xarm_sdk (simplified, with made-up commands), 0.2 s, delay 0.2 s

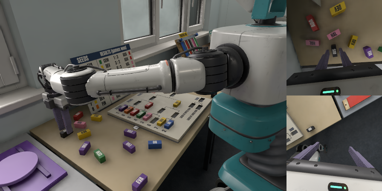R 340 -419 175, 0 0 -100, -19 -98 0, 128. L 497 570 28, 0 0 -100, -87 -49 0, 43. Base. Camera -248 570 488, 80 -42 -43, -48 -88 -4
right.set_servo_cartesian([339.8, -419.2, 175.0, -179.9, 0.0, -11.2])
right.set_gripper_position(850)
left.set_servo_cartesian([497.3, 569.7, 27.7, 179.8, 0.0, -60.4])
left.set_gripper_position(283)
base.move(0.0, 0.0, 0.0)

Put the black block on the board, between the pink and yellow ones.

right.set_servo_cartesian([339.8, -419.3, 174.8, -179.9, 0.0, -11.2])
left.set_servo_cartesian([497.4, 570.0, 21.2, 179.9, 0.0, -60.4])
left.set_gripper_position(163)
base.move(-0.2, 0.0, 0.0)
